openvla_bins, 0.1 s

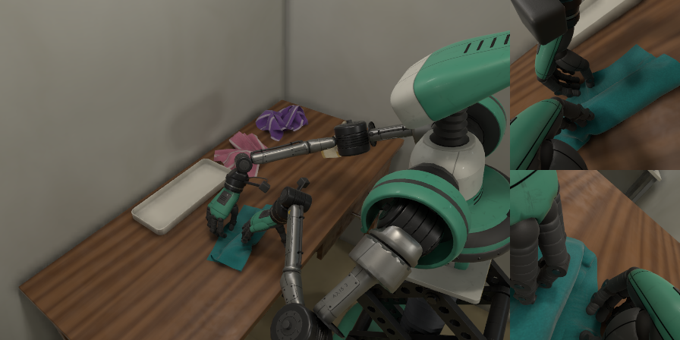R -86 187 1240, 4 78 63, -67 49 -56, 18, tips 16 31 123, 21 65 124, 5 64 124, -12 62 122, -27 64 109. L 37 202 1164, 11 80 59, 89 18 -42, 96, tips 15 12 123, 21 -106 124, 4 -106 125, -13 -107 122, -28 -103 103. Base. Camera 1708, -4 -78 -62

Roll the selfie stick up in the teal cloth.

128 128 128 128 128 128 62 128 128 128 128 128 128 128 128 128 128 128 128 128 128 128 127 128 128 128 128 128 255 128 128 128 128 128 128 128 128 128 128 128 128 128 128 128 128 128 128
